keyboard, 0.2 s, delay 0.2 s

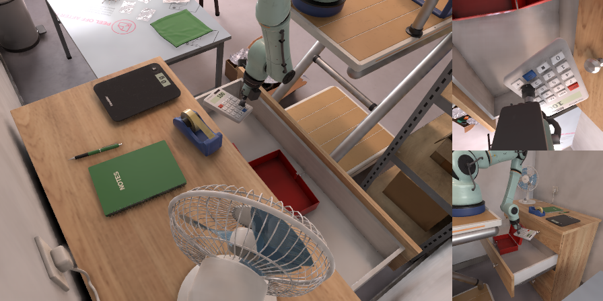R 104 888 826, -26 96 -14, -79 -29 -53, 0. Camera 1127, 5 81 58, 100 -6 0

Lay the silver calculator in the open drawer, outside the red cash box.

> d11 f46 w8 i2 e1 l2
